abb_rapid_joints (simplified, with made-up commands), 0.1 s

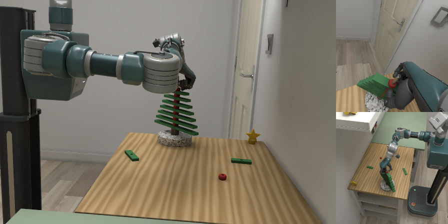R joints 85 10 -77 103 69 -68 55, 437 225 209, -19 19 -96, 72 70 0, 22, tips 17 21 107, 17 72 108, 7 44 72, -10 41 63, -22 40 57. Torso joints 627. Base. Camera 470 -1115 409, -5 98 -21, 100 6 5
MoveAbsJ [85.4,10.2,-77.1,103.1,69.1,-68.1,54.5], v10, fine, tool0;
g_MoveTo 21.8;
Set_thumb [16.7,21.2,106.9];
Set_index [16.9,72.3,108.0];
Set_middle [6.6,43.7,71.8];
Set_ring [-9.9,40.7,62.8];
Set_little [-21.6,40.0,56.9];
Set_torso [626.9];
Set_base [0.0,0.0,0.0];

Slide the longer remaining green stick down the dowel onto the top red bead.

MoveAbsJ [85.7,11.2,-76.5,102.8,70.2,-68.2,53.1], v40, fine, tool0;
Set_thumb [16.3,20.9,106.9];
Set_index [16.9,72.9,108.1];
Set_middle [6.6,43.7,73.1];
Set_ring [-9.9,40.7,64.8];
Set_little [-21.6,40.0,58.7];
Set_base [0.2,0.1,0.0];
